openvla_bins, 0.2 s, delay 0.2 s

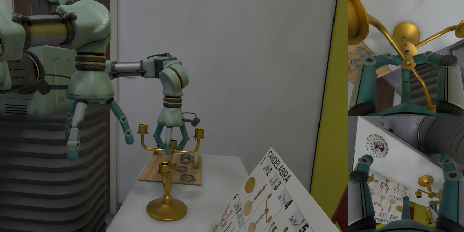R -176 54 553, -4 98 17, 10 -17 98, 142, tips 0 -82 147, 71 41 147, -71 41 147. L -14 117 846, -6 98 17, -10 16 -98, 25, tips 0 26 133, 15 -9 132, -15 -10 132. Base. Camera 464, 4 -98 -17

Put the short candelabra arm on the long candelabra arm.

128 128 128 128 128 128 255 128 128 128 128 128 128 128 128 128 128 129 128 128 128 128 19 128 128 128 128 128 128 128 128 128 128 128 128
